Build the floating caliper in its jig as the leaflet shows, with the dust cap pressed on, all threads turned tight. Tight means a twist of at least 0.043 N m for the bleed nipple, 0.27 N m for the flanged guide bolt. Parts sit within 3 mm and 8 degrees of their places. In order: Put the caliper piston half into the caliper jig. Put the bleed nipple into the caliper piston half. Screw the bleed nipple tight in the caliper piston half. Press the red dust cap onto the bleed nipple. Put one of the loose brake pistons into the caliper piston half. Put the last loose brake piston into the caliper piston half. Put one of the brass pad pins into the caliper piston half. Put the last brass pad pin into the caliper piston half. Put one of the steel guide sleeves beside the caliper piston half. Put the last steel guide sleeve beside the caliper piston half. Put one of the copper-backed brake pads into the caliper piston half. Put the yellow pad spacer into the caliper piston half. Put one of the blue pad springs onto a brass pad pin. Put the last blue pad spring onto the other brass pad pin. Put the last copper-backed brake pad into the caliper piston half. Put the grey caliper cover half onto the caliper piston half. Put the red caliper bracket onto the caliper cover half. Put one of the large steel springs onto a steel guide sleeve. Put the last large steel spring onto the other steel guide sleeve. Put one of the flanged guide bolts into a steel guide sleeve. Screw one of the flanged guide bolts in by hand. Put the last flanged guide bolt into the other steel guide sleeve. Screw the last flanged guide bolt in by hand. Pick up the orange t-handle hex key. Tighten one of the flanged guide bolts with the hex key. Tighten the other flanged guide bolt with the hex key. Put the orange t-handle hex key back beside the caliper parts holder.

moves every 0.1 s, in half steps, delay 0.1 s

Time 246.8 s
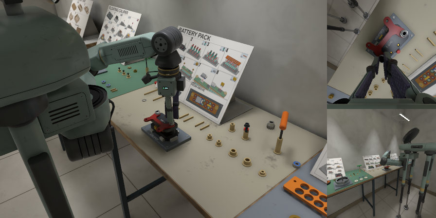C531 R498618432500600500526500597013e420585468

hold
R500500500500498500500
R500500500500468500500
R500502500501422502500
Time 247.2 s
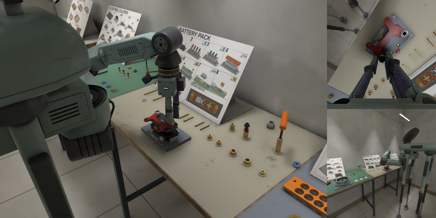C531 R499618432500600500523500597019e420585468

R500502500501390502500e473436479
R501500502500382500500
R501498502499378498500
R500498500499382498500e475432466
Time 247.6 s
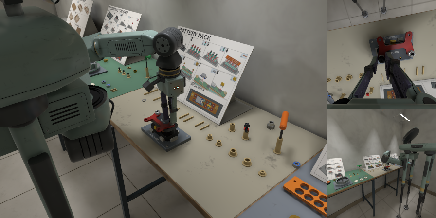C531 R499618433500600500447500585019e416574464

R500500500500380500500e484448474
R501500502500378500500e491472485
R501500502500380500500e496496498
R498500501500382500500e499506503
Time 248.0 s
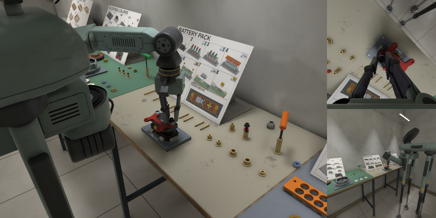C531 R499618433500600500401500512019e412563459

R500500500500380500500e499504503
R501500502500380500500e496496498
R499500503500378500500e496498498
R498500501500378500500e498504501
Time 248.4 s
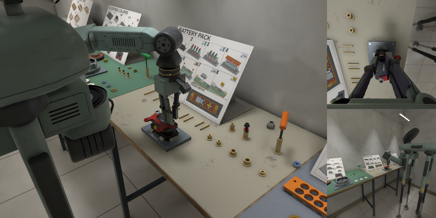C531 R499618433500600500428500431019e412563459

R499500498500380500500e499506503
R500500500500380500500e498494497
R500500500500378500500e498494497
R497500499500382500500e499506503
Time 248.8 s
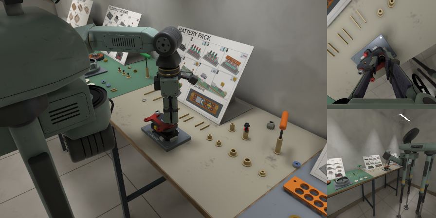C531 R498618433500600500508500400019e412563458

R499500498500378500500e499506503
R500500500500378500500e498494497
R500500500500380500500e498494497
R499500498500380500500e501504502
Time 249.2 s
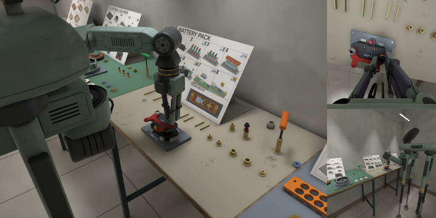C531 R498618433500600500583500444019e412563458

R499500498500380500500e502506503
R500500500500378500500e501504502
R500500500500378500500e500492496
R500500500500382500481e498482489
